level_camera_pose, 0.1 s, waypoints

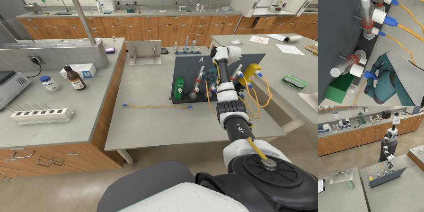R 309 447 620, -69 67 27, 70 71 3, 3, tips 17 33 107, 18 58 107, 7 45 62, -10 43 56, -22 42 51. Base. Head -19 49. Camera 708, 0 77 64, 100 0 0
R577612405431567527570571503003t500500500i500500500m500500500r500500500l500500500 B500500500 E500500

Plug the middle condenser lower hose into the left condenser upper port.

R577611406431567529570571504000t504519489i504483489m500499501 E496500
